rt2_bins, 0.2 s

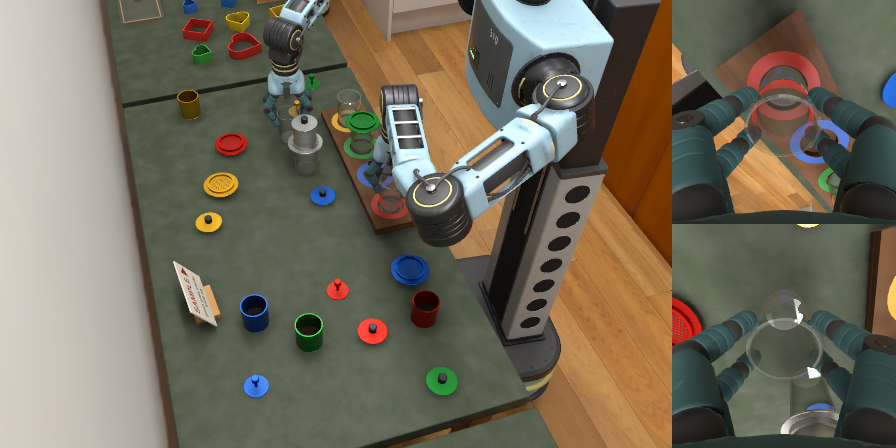R 486 -234 74, 0 0 -100, -100 10 0, 42, tips 19 -29 131, 19 29 131, -19 30 131, -19 -29 132. L 300 46 85, 0 0 -100, 90 -43 0, 38, tips 19 26 131, 19 -28 131, -19 -28 131, -19 27 131. Base. Camera 610 1059 1128, -12 -66 -74, -98 18 0

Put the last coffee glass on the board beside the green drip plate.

0 127 128 133 128 128 128 200 128 136 125 128 116 125 128 116 125 128 140 125 128 128 128 128 128 128 202 129 133 130 128 121 131 128 121 131 128 135 131 128 128 128
